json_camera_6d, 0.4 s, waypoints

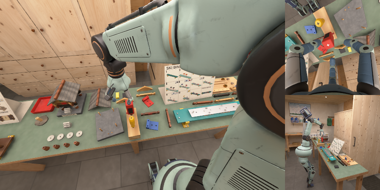R -96 12 488, 0 62 79, -72 -54 43, 68, tips 0 -42 147, 37 21 147, -36 21 147. Base. Head -9 52. Camera 678, 0 -62 -78
{"arm": {"position": [-0.096, 0.012, 0.488], "rotation": [-0.690, 0.570, -0.446, -0.724, -0.543, 0.426], "gripper": 0.068, "thumb": [0.000, -0.042, 0.147], "index": [0.037, 0.021, 0.147], "middle": [-0.036, 0.021, 0.147]}, "base": [0.000, 0.000, 0.000], "head": [-0.150, 0.901]}

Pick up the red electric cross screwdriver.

{"arm": {"position": [-0.092, 0.013, 0.494], "rotation": [-0.620, 0.618, -0.484, -0.785, -0.488, 0.382], "gripper": 0.068, "thumb": [0.000, -0.042, 0.147], "index": [0.037, 0.021, 0.147], "middle": [-0.037, 0.021, 0.147]}, "base": [0.000, 0.000, 0.000], "head": [-0.149, 0.901]}
